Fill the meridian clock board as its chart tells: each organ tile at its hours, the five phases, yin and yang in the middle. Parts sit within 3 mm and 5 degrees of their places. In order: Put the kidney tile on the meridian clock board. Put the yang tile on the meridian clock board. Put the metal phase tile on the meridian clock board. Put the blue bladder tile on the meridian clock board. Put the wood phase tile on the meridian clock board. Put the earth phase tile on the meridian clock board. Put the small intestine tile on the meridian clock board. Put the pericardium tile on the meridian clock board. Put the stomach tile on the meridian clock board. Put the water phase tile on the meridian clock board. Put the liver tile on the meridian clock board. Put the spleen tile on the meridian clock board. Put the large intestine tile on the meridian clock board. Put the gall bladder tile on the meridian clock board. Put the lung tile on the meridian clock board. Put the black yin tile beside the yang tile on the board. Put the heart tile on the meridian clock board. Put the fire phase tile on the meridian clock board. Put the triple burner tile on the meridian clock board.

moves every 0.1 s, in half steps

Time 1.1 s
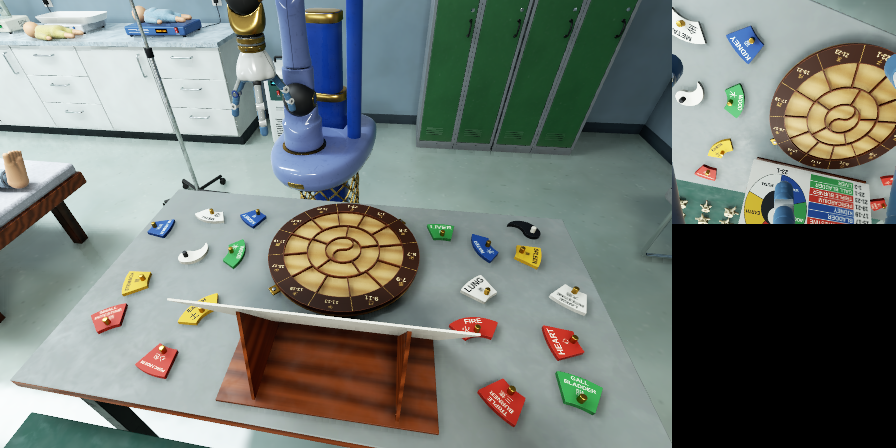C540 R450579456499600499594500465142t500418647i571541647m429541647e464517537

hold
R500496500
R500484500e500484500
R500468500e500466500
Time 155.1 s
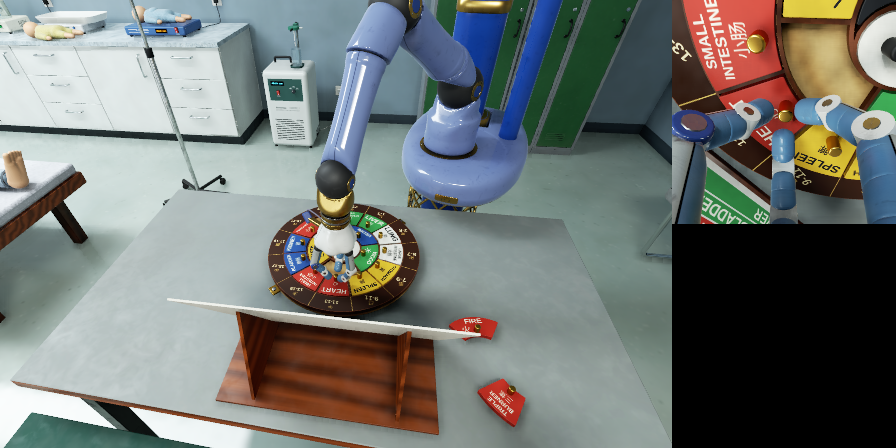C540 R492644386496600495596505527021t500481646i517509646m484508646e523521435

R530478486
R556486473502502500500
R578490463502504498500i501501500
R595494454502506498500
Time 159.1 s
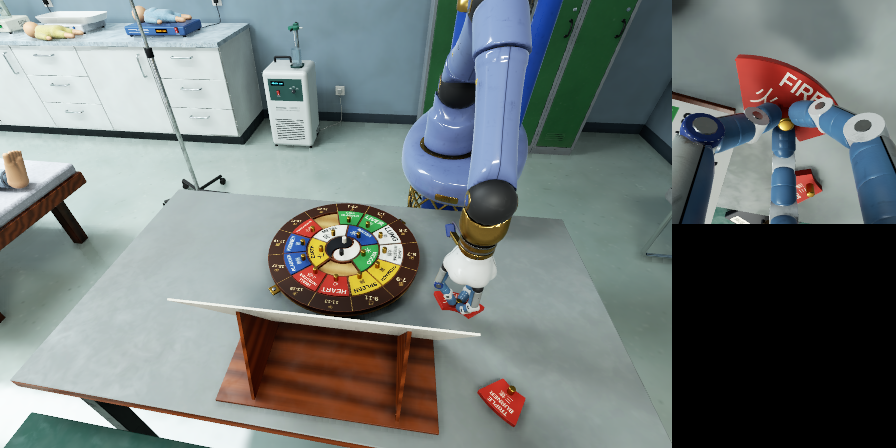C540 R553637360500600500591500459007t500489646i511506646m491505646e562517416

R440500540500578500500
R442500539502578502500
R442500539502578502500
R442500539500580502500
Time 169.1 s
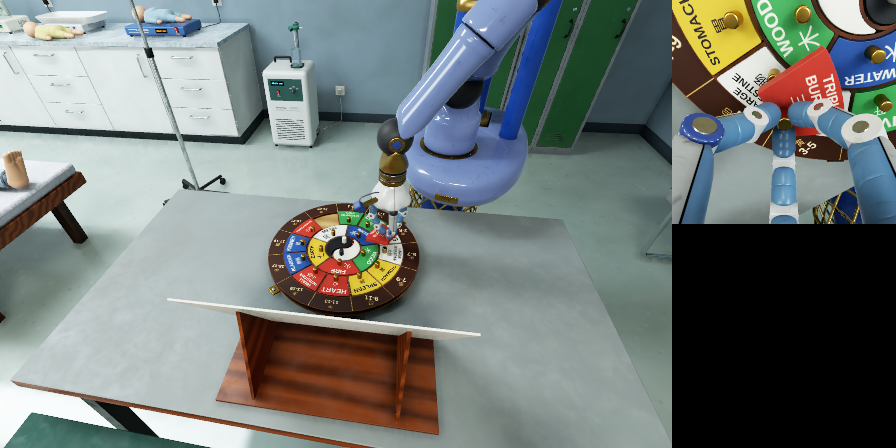C540 R523637414501600499498501600007t500489646i510506646m491505646e575511420

R403500577502544502500
R398500572502544502500
R397500570502542500500
R402500563500540500500
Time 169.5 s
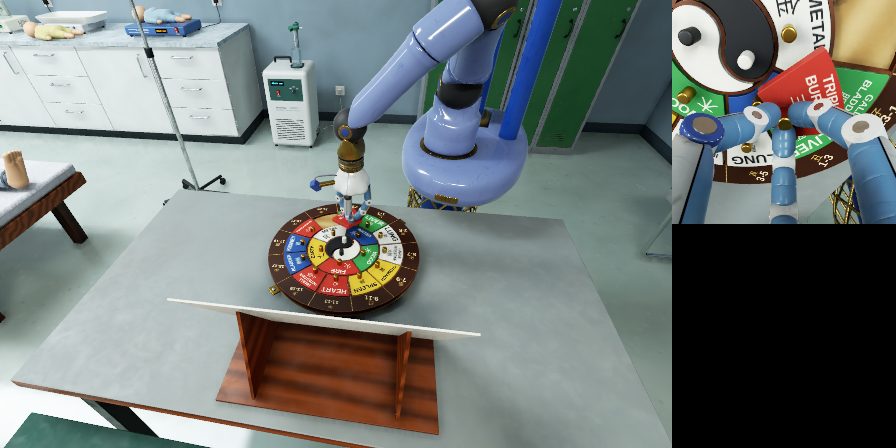C540 R501637430502600499530500595007t500489646i511506646m491505646e558516417

R413500555500536502500
R434510541500526502500
R458520526500516502500
R480526512500508502500
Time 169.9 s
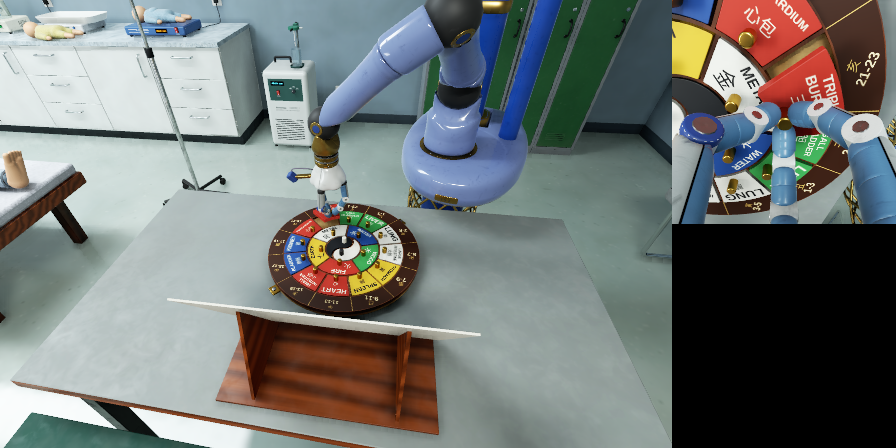C540 R489639437501600499545500589007t500489646i511506646m491505646e545522417

R494526503
R500516500
hold
hold
hold
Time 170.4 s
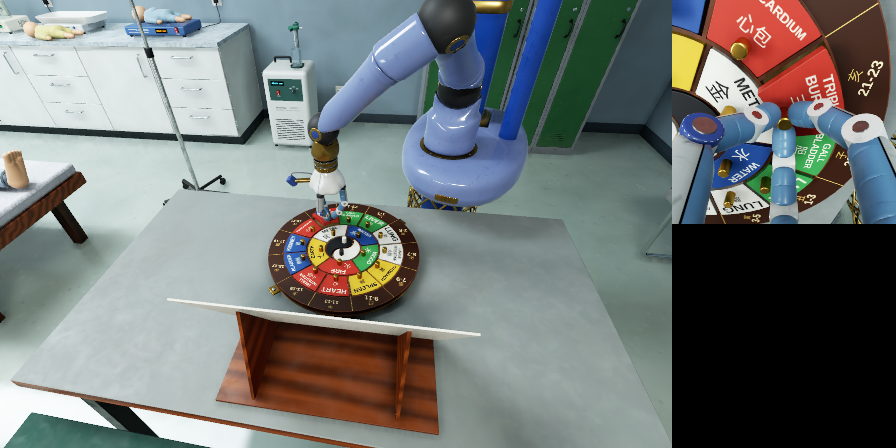C540 R488643438500600499546501589007t500489646i511506646m491505646e542524417

R500504500504502501500
R500510500509504502500
R500512498509502502500
R500512500e502516487
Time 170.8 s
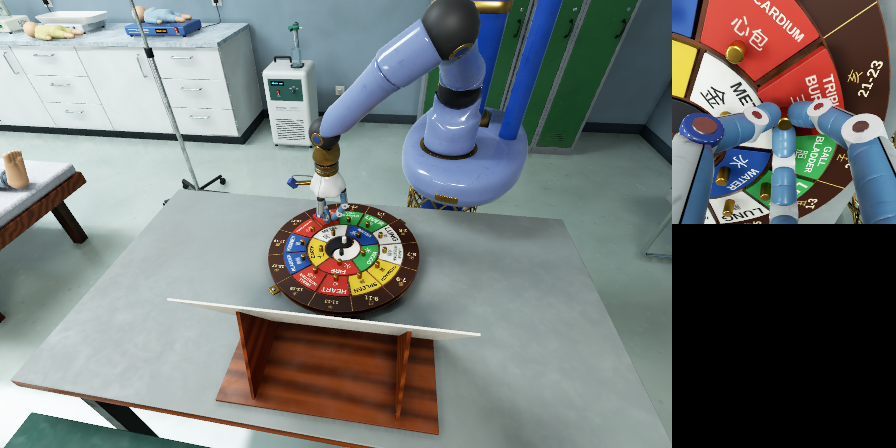C540 R488645438499600504548497588007t500489646i511506646m491505646e544527414

R500512500e497512493
R500510500e495508497
R500506500
hold
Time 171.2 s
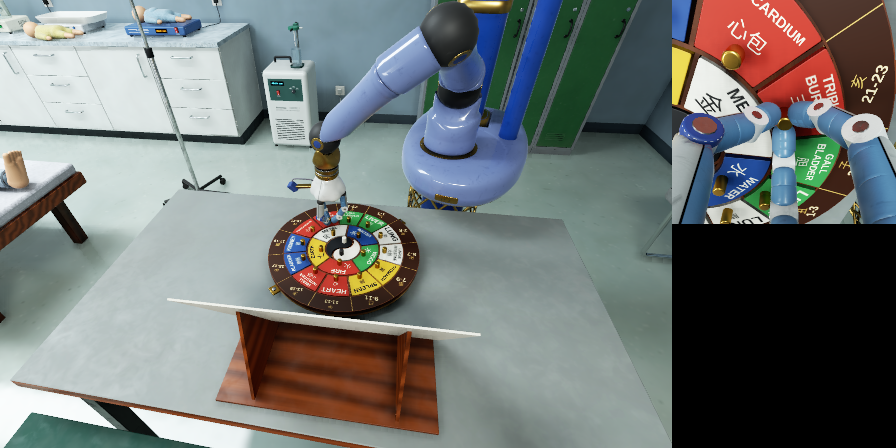C540 R488647438499600504548497588007t500489646i511506646m491505646e543529413

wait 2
R500500500t500504498i494497497m506497497
R500502500t500499500i499500500m501500500
Ri501500500m499500500
Rt500499500i501501500m499501500
R500498500t500498500i502501500m498501500
R500492500t500497500i502501500m498501500
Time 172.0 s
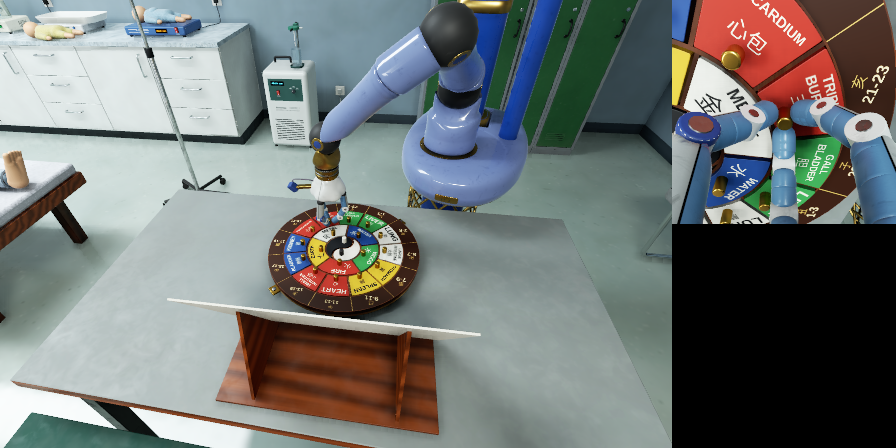C540 R488647438499600504548497588012t500486646i513507647m488507647e543529413

R500482500t500492500i507504500m492505500
R498470502t500492500m492505500
R490452510
R476440523
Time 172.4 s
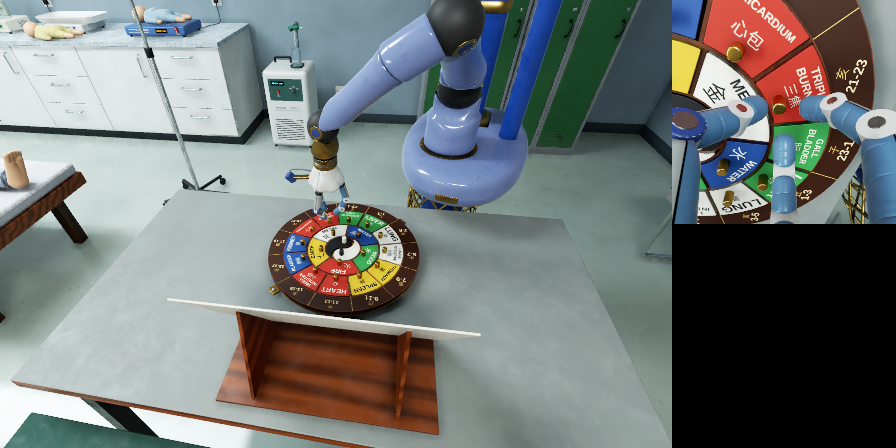C540 R486639439499600504548497588028t500478646i519511647m481511647e545525415

R455440541498500498500
R436448559
R422462574498500498500
R417478579496500499500e423518537
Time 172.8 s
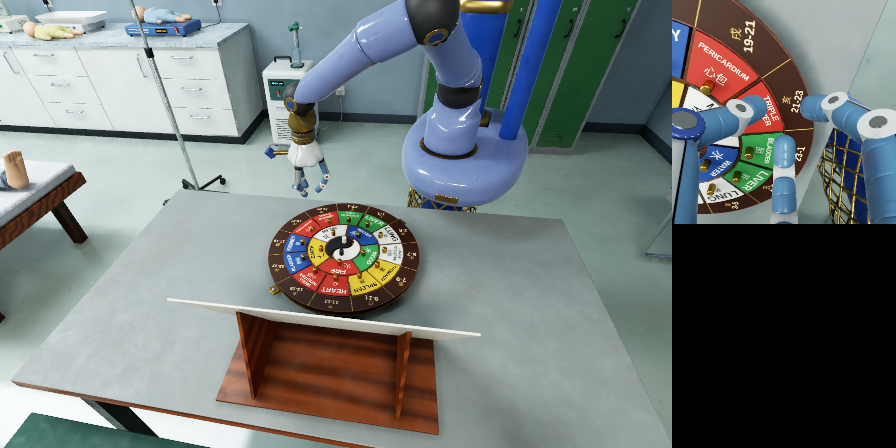C540 R472629452500600502548498588029t500477646i519511647m480512647e537522422

R421490576e423526537
R429496566
R448500548
R467502533498500502500
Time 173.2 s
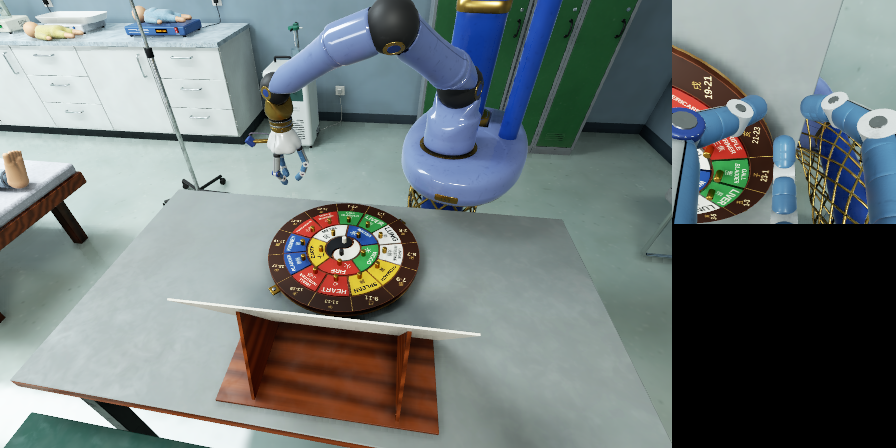C540 R458628465501600501548499588029t500477646i519511647m480512647e522528429

R485500515
hold
hold
hold
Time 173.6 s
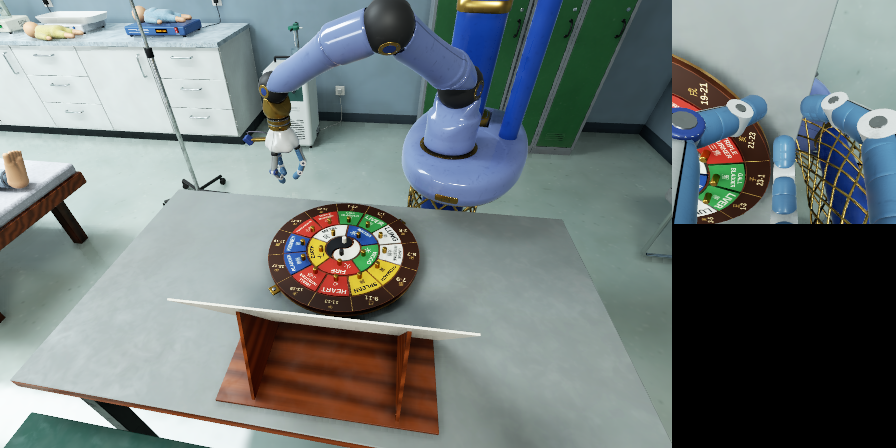C540 R457628466500600500548500588029t500477646i519511647m480512647e520528431

hold
hold
hold
hold
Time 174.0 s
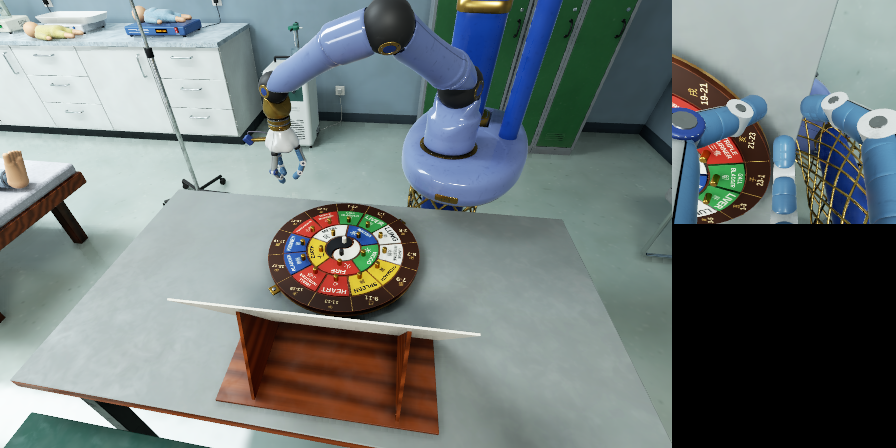C540 R457628466500600500548500588029t500477646i519511647m480512647e520528431

hold
hold
hold
hold
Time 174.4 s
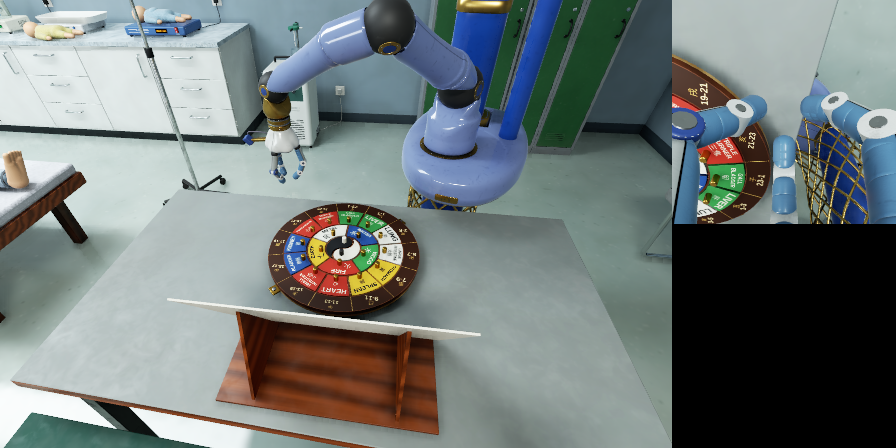C540 R457628466500600500548500588029t500477646i519511647m480512647e520528431

done
